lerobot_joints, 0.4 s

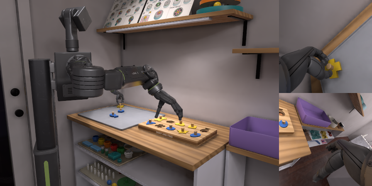R joints 113 97 -116 135 50 -77 74, 401 -399 218, 0 1 -100, 85 -52 0, 81, tips 13 -10 103, 18 89 104, 3 90 105, -11 90 102, -24 88 86. L joints 46 74 -72 50 103 -28 -7, 469 678 49, 0 0 -100, -91 -41 0, 28, tips 12 -19 104, 20 -60 105, 6 -60 105, -8 -33 56, -18 -33 50. Torso joints 817. Base. Camera -11 -1197 480, 33 93 -18, 94 -34 -1
{"right_j1.pos": 112.8, "right_j2.pos": 97.1, "right_j3.pos": -116.3, "right_j4.pos": 134.8, "right_j5.pos": 50.3, "right_j6.pos": -77.2, "right_j7.pos": 74.1, "right_grip.pos": 100, "right_thumb_x.pos": 12.6, "right_thumb_y.pos": -10.4, "right_thumb_z.pos": 103.3, "right_index_x.pos": 17.7, "right_index_y.pos": 89.0, "right_index_z.pos": 104.3, "right_middle_x.pos": 3.3, "right_middle_y.pos": 89.6, "right_middle_z.pos": 105.3, "right_ring_x.pos": -10.5, "right_ring_y.pos": 89.9, "right_ring_z.pos": 102.2, "right_little_x.pos": -23.7, "right_little_y.pos": 87.8, "right_little_z.pos": 85.8, "left_j1.pos": 46.4, "left_j2.pos": 74.3, "left_j3.pos": -71.9, "left_j4.pos": 49.6, "left_j5.pos": 102.6, "left_j6.pos": -27.6, "left_j7.pos": -7.5, "left_grip.pos": 35, "left_thumb_x.pos": 12.2, "left_thumb_y.pos": -19.0, "left_thumb_z.pos": 103.9, "left_index_x.pos": 20.1, "left_index_y.pos": -59.8, "left_index_z.pos": 105.0, "left_middle_x.pos": 5.6, "left_middle_y.pos": -60.0, "left_middle_z.pos": 105.5, "left_ring_x.pos": -8.4, "left_ring_y.pos": -33.4, "left_ring_z.pos": 55.7, "left_little_x.pos": -17.6, "left_little_y.pos": -32.8, "left_little_z.pos": 50.0, "t1.pos": 817.4, "forward.pos": 0.0, "left.pos": 0.0, "turn_left.pos": 0.0}

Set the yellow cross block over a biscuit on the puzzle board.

{"right_j1.pos": 112.8, "right_j2.pos": 97.2, "right_j3.pos": -116.3, "right_j4.pos": 134.8, "right_j5.pos": 50.3, "right_j6.pos": -77.2, "right_j7.pos": 74.1, "right_grip.pos": 100, "right_thumb_x.pos": 12.5, "right_thumb_y.pos": -10.3, "right_thumb_z.pos": 103.3, "right_index_x.pos": 17.8, "right_index_y.pos": 89.0, "right_index_z.pos": 104.3, "right_middle_x.pos": 3.3, "right_middle_y.pos": 89.6, "right_middle_z.pos": 105.3, "right_ring_x.pos": -10.6, "right_ring_y.pos": 89.9, "right_ring_z.pos": 102.2, "right_little_x.pos": -23.7, "right_little_y.pos": 87.8, "right_little_z.pos": 85.8, "left_j1.pos": 44.2, "left_j2.pos": 71.5, "left_j3.pos": -70.5, "left_j4.pos": 45.6, "left_j5.pos": 105.6, "left_j6.pos": -26.3, "left_j7.pos": -11.4, "left_grip.pos": 14, "left_thumb_x.pos": 12.7, "left_thumb_y.pos": -27.6, "left_thumb_z.pos": 103.8, "left_index_x.pos": 19.6, "left_index_y.pos": -51.0, "left_index_z.pos": 105.1, "left_middle_x.pos": 5.7, "left_middle_y.pos": -50.1, "left_middle_z.pos": 105.1, "left_ring_x.pos": -8.5, "left_ring_y.pos": -33.4, "left_ring_z.pos": 55.7, "left_little_x.pos": -17.3, "left_little_y.pos": -32.9, "left_little_z.pos": 50.0, "t1.pos": 817.5, "forward.pos": 0.0, "left.pos": -0.1, "turn_left.pos": 0.0}
